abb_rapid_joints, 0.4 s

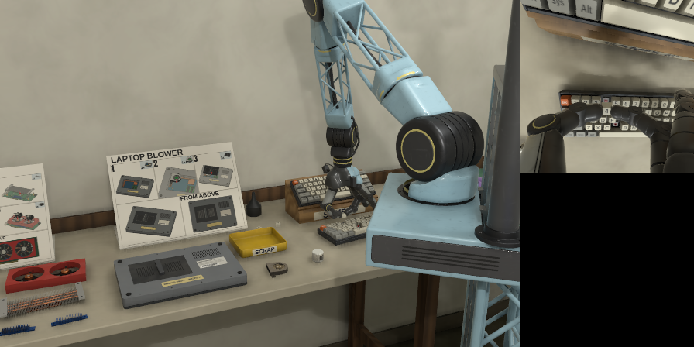R joints 38 47 -23 120 45 20 37, 347 -471 52, -3 -4 -100, -69 -72 5, 11, tips 0 -19 158, 30 114 165, 0 15 160, -30 114 165. Torso joints 592. Base. Camera 43 1181 744, 32 -90 -31, -94 -33 -2
MoveAbsJ [37.8,47.0,-23.2,119.9,45.2,20.2,36.6], vmax, fine, tool0;
g_MoveTo 10.9;
Set_thumb [0.0,-19.0,157.7];
Set_index [30.3,114.3,165.5];
Set_middle [0.0,15.2,159.7];
Set_ring [-30.3,113.6,165.3];
Set_torso [591.6];
Set_base [0.0,0.0,0.0];

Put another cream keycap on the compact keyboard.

MoveAbsJ [39.0,48.4,-21.7,119.5,46.0,18.9,35.7], vmax, fine, tool0;
g_MoveTo 7.8;
Set_thumb [0.0,-18.4,156.8];
Set_index [30.3,114.2,165.5];
Set_middle [0.0,13.2,158.8];
Set_ring [-30.3,113.6,165.2];
